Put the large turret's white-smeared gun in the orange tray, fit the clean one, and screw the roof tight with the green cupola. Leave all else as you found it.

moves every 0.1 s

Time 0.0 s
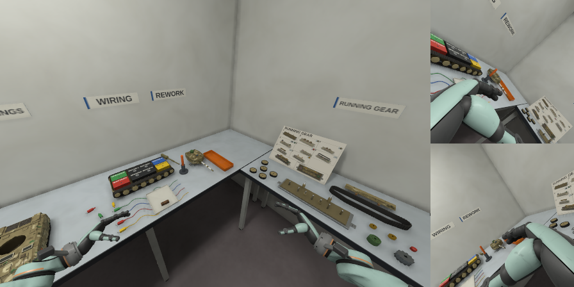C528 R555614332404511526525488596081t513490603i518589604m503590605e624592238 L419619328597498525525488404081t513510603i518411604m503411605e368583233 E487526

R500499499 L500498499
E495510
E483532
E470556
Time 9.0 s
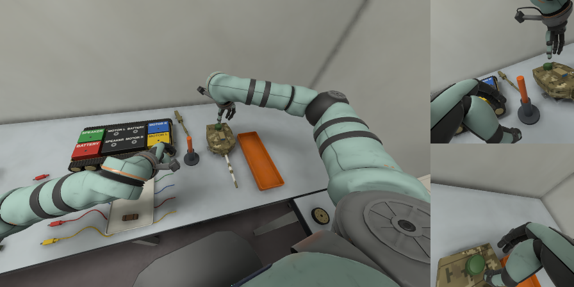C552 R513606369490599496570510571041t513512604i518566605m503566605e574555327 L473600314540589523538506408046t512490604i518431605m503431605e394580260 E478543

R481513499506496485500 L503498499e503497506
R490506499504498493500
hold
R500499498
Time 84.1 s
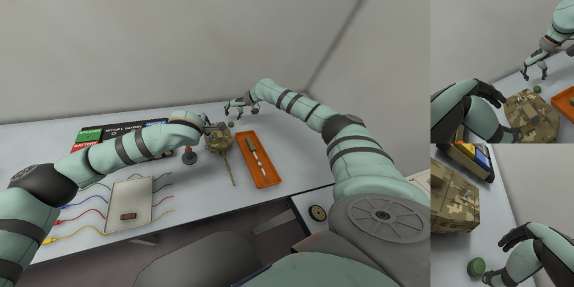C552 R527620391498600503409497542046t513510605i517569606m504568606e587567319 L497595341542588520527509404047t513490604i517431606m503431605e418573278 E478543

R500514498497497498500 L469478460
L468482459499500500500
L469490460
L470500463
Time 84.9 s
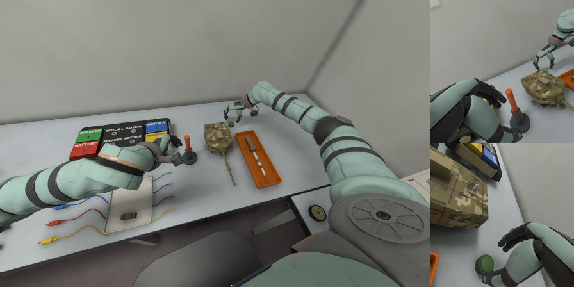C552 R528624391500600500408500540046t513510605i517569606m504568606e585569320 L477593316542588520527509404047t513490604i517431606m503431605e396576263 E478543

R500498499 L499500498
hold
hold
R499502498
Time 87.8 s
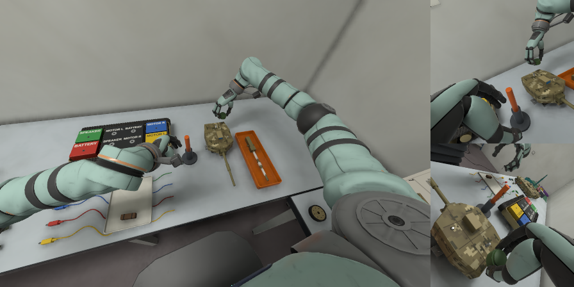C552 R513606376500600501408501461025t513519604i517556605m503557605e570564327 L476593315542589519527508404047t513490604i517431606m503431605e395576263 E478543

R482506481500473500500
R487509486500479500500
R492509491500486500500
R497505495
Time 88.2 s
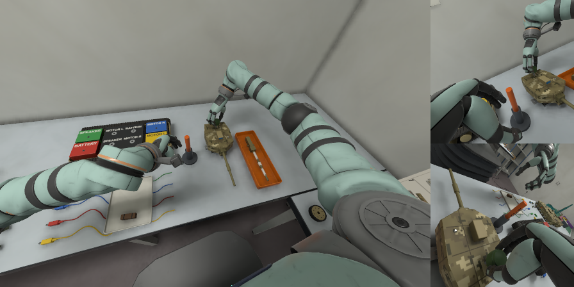C552 R506610370500600500428500430025t513519604i517556605m503557605e561566328 L476593315542589519527508404047t513490604i517431606m503431605e395576263 E478543

R500500497
hold
hold
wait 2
R500499499
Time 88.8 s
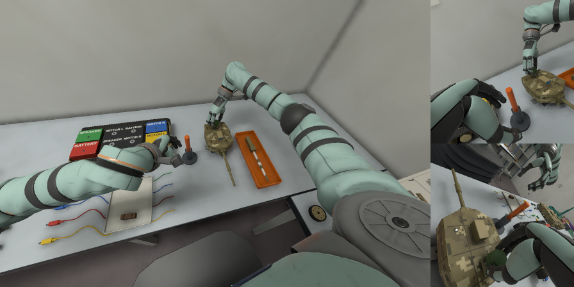C552 R506611369500600500430500428025t513519604i517556605m503557605e561566328 L476593315542589519527508404047t513490604i517431605m503431605e395576263 E478543

hold
hold
hold
R501500498
R502502498
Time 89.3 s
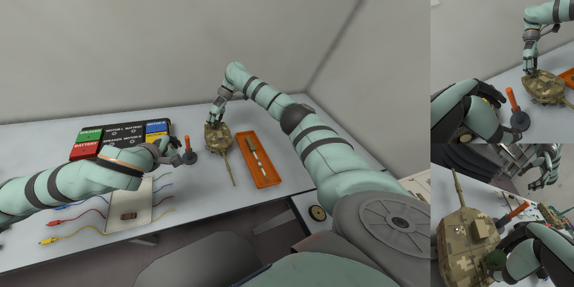C552 R506611369500600500430500428025t513519604i517556605m503557605e561566328 L476593315542589519527508404047t513490604i517431606m503431605e395576263 E478543

R502503498500499500500
R501504498
R500504498500500500500
R500503499
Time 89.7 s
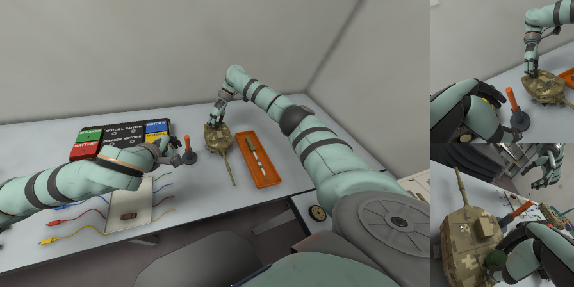C552 R507614369500600500431500428025t513519604i517556605m503557605e561568328 L476593315542589519527508404047t513490604i517431606m503431605e395576263 E478543

R500503499
Rt502517495
hold
hold
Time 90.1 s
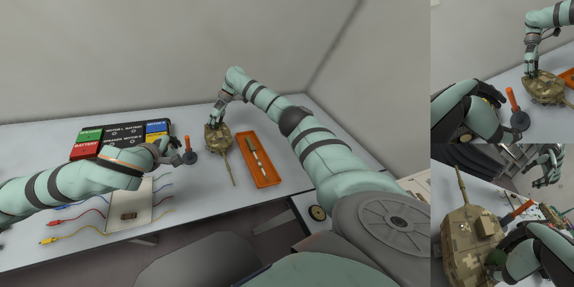C552 R507615369500600500431500428025t513519604i517556605m503557605e560568328 L476593316542589519527508404047t513490604i517431606m503431605e395576263 E478543

R499500499500501500500
R499500499500502500500t502516496
R499500499500505500500e502498501
R499500499500510500500
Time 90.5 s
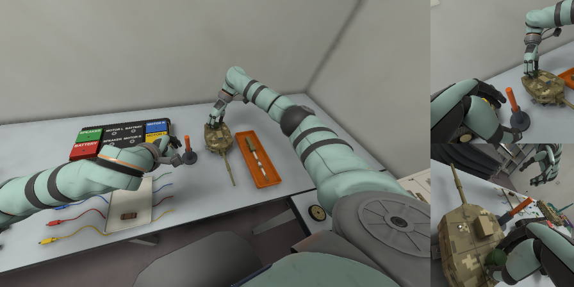C552 R506615370500600500428500431025t514519604i518556605m503556605e561567328 L476593316542589519527508404047t513490604i517431606m503431605e395576263 E478543

R499499499500520500500
R500500499500531500500
R500500500500542500500
R500500500500551500500
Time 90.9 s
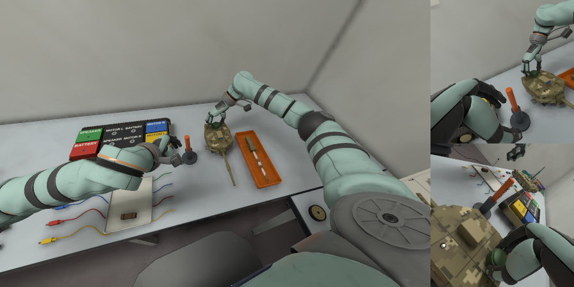C552 R506615370501600500402501479025t514519604i518556605m503556605e575569325 L476593315542589519527508404047t513490604i517431606m503431605e395576263 E478543

R501500500500554500500t500515497i500491498m500495499
R501500500501554500500
R501500500501555500500
R501501499500555501500
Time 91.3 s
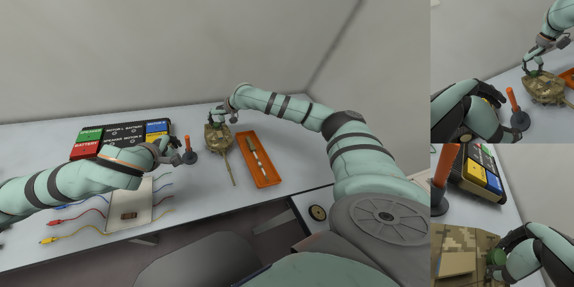C552 R506615370501600500418501558025t514520604i518557605m503557606e588564321 L476593316542589519527508404047t513490604i517431606m503431605e395576264 E478543

R501501499500554501500
R501500499501555501500
R501500499501555500500
R501500499500555500500
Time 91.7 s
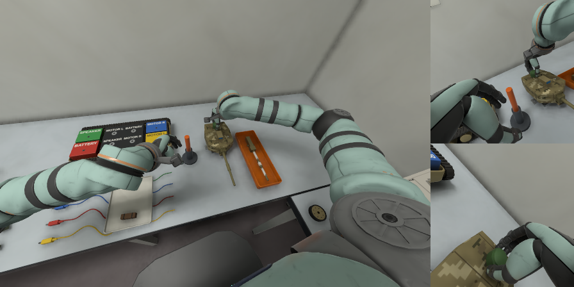C552 R506615370500600499487501599025t513520604i518557605m503557606e583565323 L476593316542589519527508404047t513490604i517431606m503431605e395576263 E478543

R502500499500555499500
R502500498501552499500
R501500498501536499500
R501500498501520499500
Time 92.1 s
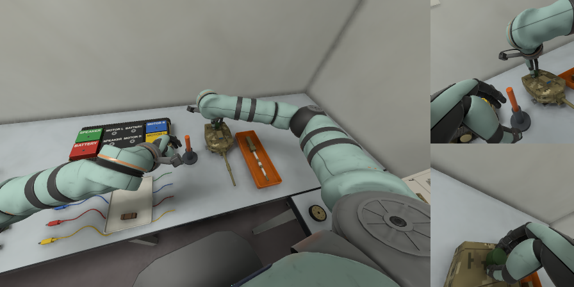C552 R507615370500600500549500587025t513520604i519557605m503557606e568567327 L477593315542589519527508404047t513490604i517431605m503431605e396576263 E478543

R501500498500513499500
R501500498500511500500
R501500498500511500500t501514496i498489497m501493497
R501500498500511499500
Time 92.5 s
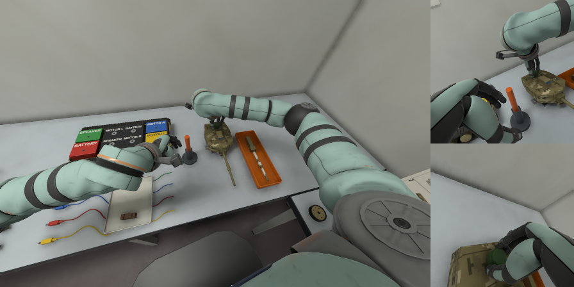C552 R507615370500600500563500578025t514520604i518557605m503557606e564565328 L477593315542589519527508404047t513490604i517431606m503431605e395576263 E478543

R501500498500511500500
R500500497500511500500
R494501494499510500500e481467507
R497502495498511500500e471430509
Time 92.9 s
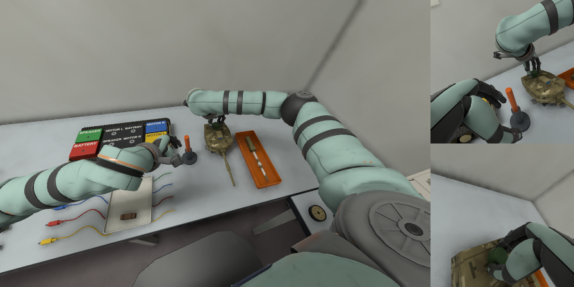C552 R505615369500600500574500567024t513523603i518560606m503560606e558558330 L476593315542589519527508404047t513490604i517431606m503431605e395576263 E478543

R502501497499517500500t500511498e457420502
R503499498500523500500e448436493 L498499498
R502498499500522500500e453459488
R501498499500513500500e465477489
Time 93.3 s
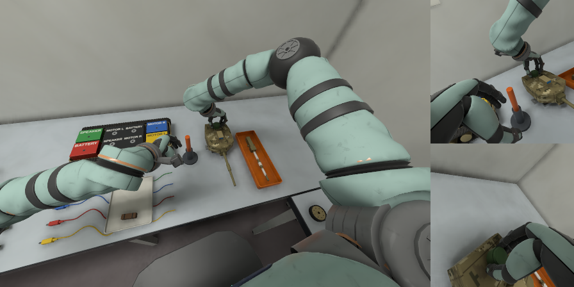C552 R507615370500600500589500545025t514521604i518558606m503557605e540530328 L477593315542589519527508404047t513490604i517431605m503431605e396576263 E478543

Re474486491
Re479488491
R501499498500503500500t500508498i499494498m500497499
R501499498500507500500t500501500i500499500m500501500
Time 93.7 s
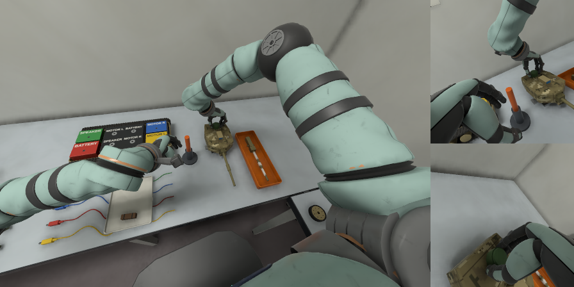C552 R507615370500600500592500540025t514519604i518557605m503557605e531525325 L477593315542589519527508404047t513490604i517431606m503431605e396576263 E478543

R501499498500506500500t500499500i500501500
R501499498500498500500t500499500i500502500m500502500
R501498498500487500500t500499500i500502500m500502500
R501498499500476500500t500498500i500503500m500503500
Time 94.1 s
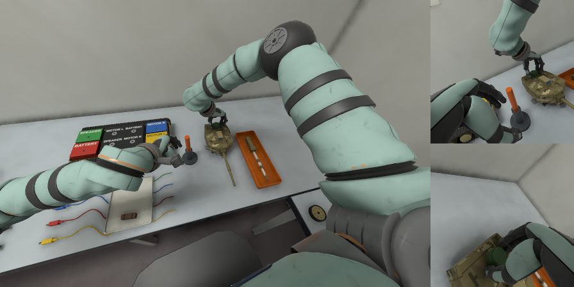C552 R507615370500600500588500548030t514517605i518560606m503559605e532524325 L477593315542589519527508404047t513490604i517431606m503431605e396576263 E478543

R501499499500465500500t499495500i500506500m500506500e526494504
R500499500500454500500i500505500 Le498497501
R500498500500448500500t499498500
R500498499500447501500
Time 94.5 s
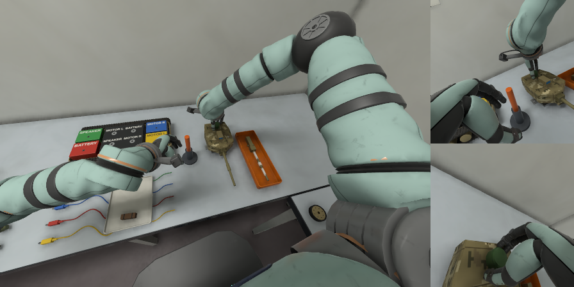C552 R507615370501600500535500594039t513513605i518565606m503565605e547520326 L477593315542589519527508404047t513490604i517431605m503431605e395575263 E478543

R500499499500446501500
R500499499500446501500e545505498
R501499499500446501500
R501499499500446500500e519499496
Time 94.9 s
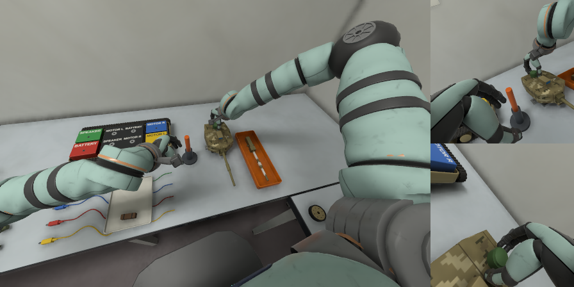C552 R506615370501600500454501589039t513513605i518566606m503565605e566522325 L476593315542589519527508404047t513490604i517431606m503431605e395575263 E478543

R500499499500454500500
R499498500500472501500i500499500
R499498500500485501500
R500498499500489501500
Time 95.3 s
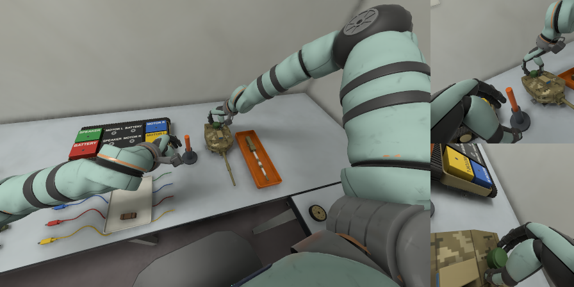C552 R506615370500600500423500563039t513514605i518565606m503565605e564517324 L477593315542589519527508404047t513490604i517431605m503431605e395575263 E478543

R499497499501490501500
R500498499500490500500
R502499498499490499500
R501499498499490499500e498504502
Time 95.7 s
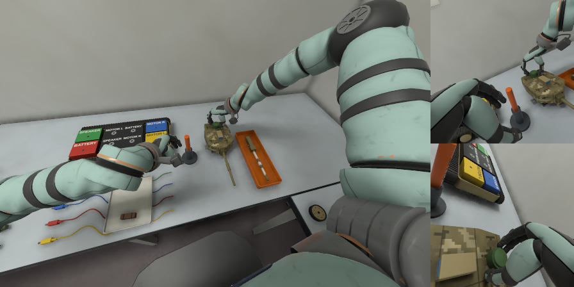C552 R506615369500600500414500550039t513514605i518565606m503565605e561516324 L477593315542589519527508404047t513490604i517431606m503431605e395575264 E478543

R500499499500489499500
R500499499500489500500
R500499499500484500500e502511504
R498498499501467501500e507522507 Le501501500
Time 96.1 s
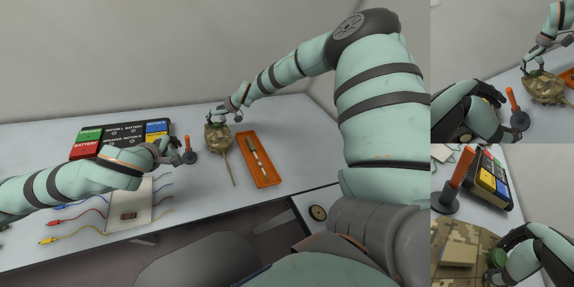C552 R506615370500600500404500527039t513514605i518565606m503565605e562518325 L477593315542589519527508404047t513490604i517431606m503431605e395575264 E478543

R499498498500452500500t500504500i500495500m500496500e506535510 Le500501499
R501498499500447500500t500505500i500494500m500495500e499542511
R503500499500449500500t500501500i500494500m500495500
R502499498500457500500t500499500i500493500m500495500
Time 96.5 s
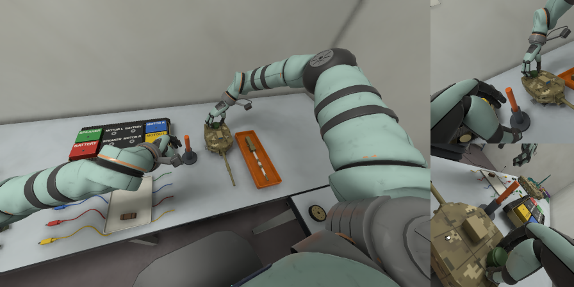C552 R506615370500600500412500453031t513516605i518560606m503560605e560533329 L476593315542589519527508404047t513490604i517431606m503431605e395575263 E478543

R499498498500467500500i500498500m500495500
R499498497500478500500m500495500
R500498497500488500500i500499499m500494500
R501498498500500499500t500503500i500495499m500499500
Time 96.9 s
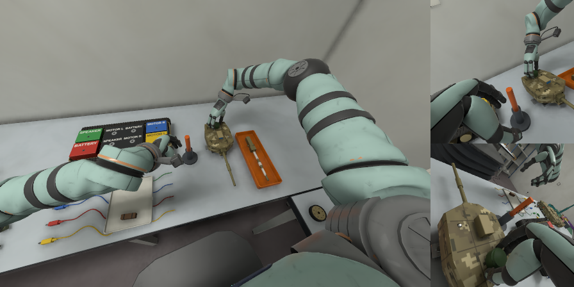C552 R506615369500600500429500430029t513515605i518558606m503555606e552539330 L477593315542589519527508404047t513490604i517431606m503431605e395575263 E478543

R501498499500511499500t500508499i500493499m500499499
R501498499500523500500t501513498i500490498m501497498
R501499499500534500500t501515497i499488497m501495498
R500499499500544500500t502514497
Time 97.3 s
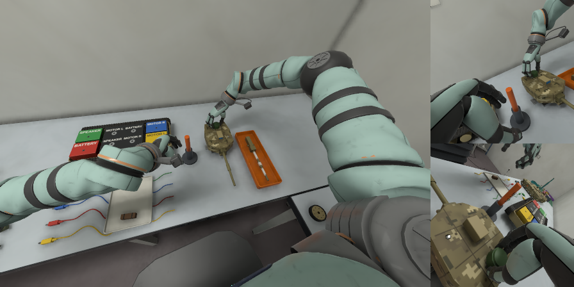C552 R506615370501600500407501463025t511519604i518556606m504556605e560535329 L477593315542589519527508404047t513490604i517431606m503431605e395575263 E478543

R500498499500552500500t503515496i499487496m500493497
R501498499500555501500m500493498
R501498499500550501500
R501498498500536500500m500494498
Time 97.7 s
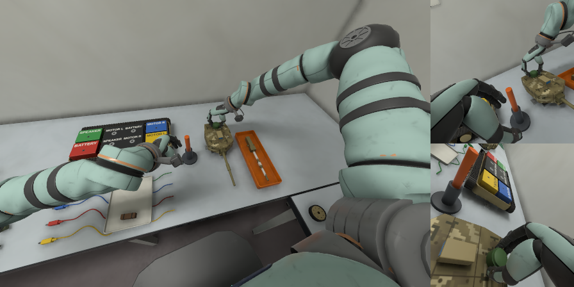C552 R506615370500600500407500536025t512518604i518556606m503555605e567523326 L477593315542589519527508404047t513490604i517431606m503431605e395575263 E478543

R501498498500523500500
R501498498500518500500
R501498498500517500500
R500498498501517501500
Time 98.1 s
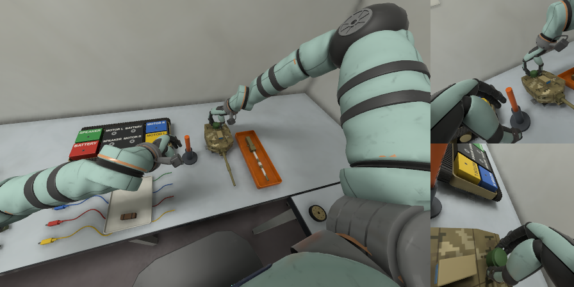C552 R506615370500600500419500559025t512518604i518556606m503555605e562517324 L477593315542589519527508404047t513490604i517431606m503431605e395575263 E478543

R501498498500516500500e492495499
R501498498500522499500t504515497
R501498499500539500500e495501501
R501498499500550500500e496511505
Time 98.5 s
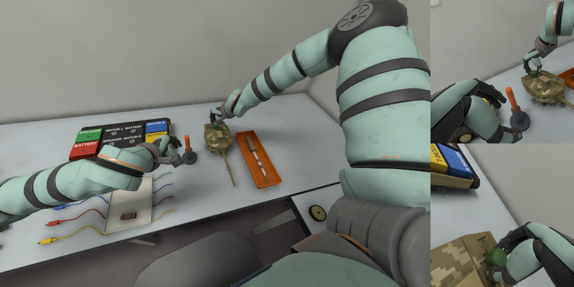C552 R506615370499600500454499589025t513518604i518555605m503554605e560516324 L477593315542589519527508404047t513490604i517431606m503431605e395575263 E478543

R501498498500554499500e495519508
R501498497500555500500e490525510 Le501501500
R501498497500555500500e479523509
R501499497500555500500
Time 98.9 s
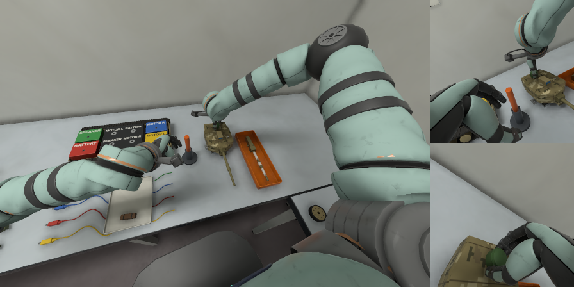C552 R507615370500600499535501594025t513518605i518556605m503554605e556524327 L476593315542589519527508404047t513490604i517431606m503431605e395576263 E478543

R500499497500555499500
R500498497500552499500
R499498497501543500500
R499498498501533500500
